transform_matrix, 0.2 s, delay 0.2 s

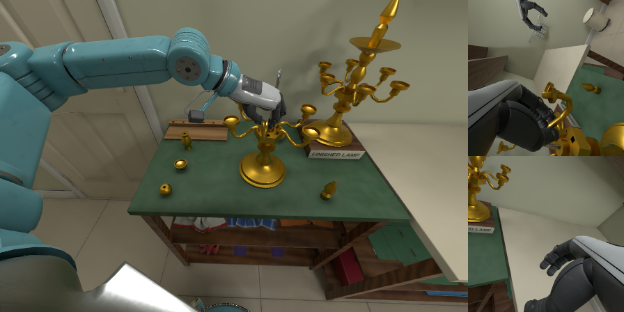R 455 -332 295, 5 12 -99, 91 -41 0, 52, tips 15 13 124, 24 80 125, 6 80 125. L 528 113 239, 45 -12 -89, -23 94 -24, 2, tips 15 -38 124, 24 -53 125, 6 -57 125. Base. Camera 172 34 489, 63 30 -72, 43 -90 0
right matrix: 0.406 0.912 0.053 0.455 0.904 -0.410 0.121 -0.332 0.132 -0.002 -0.991 0.295; gripper: 0.052; thumb: 0.015 0.013 0.124; index: 0.024 0.080 0.125; middle: 0.006 0.080 0.125
left matrix: -0.866 -0.226 0.446 0.528 -0.308 0.944 -0.120 0.113 -0.394 -0.241 -0.887 0.239; gripper: 0.002; thumb: 0.015 -0.038 0.124; index: 0.024 -0.053 0.125; middle: 0.006 -0.057 0.125
base: 0.000 0.000 0.000

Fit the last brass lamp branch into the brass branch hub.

right matrix: 0.407 0.912 0.053 0.454 0.904 -0.410 0.122 -0.332 0.133 -0.002 -0.991 0.295; index: 0.024 0.081 0.125
left matrix: -0.867 -0.224 0.446 0.529 -0.310 0.942 -0.128 0.112 -0.391 -0.250 -0.886 0.238; gripper: 0.000; thumb: 0.016 -0.049 0.120; index: 0.023 -0.048 0.124; middle: 0.006 -0.052 0.123
